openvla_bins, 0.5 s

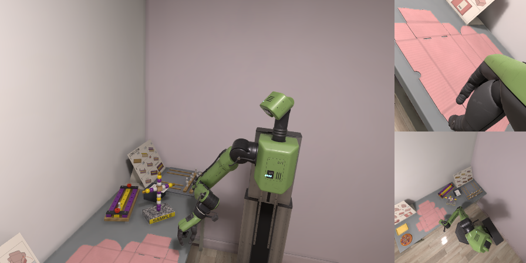R -50 508 1097, -6 96 26, -95 2 -30, 10, tips 15 29 124, 15 64 125, 6 44 74, -10 41 66. Base. Camera 895, 6 -96 -26

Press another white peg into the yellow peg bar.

128 128 128 128 128 128 26 128 128 128 128 128 128 128 128 128 128 128 128 4 128 128
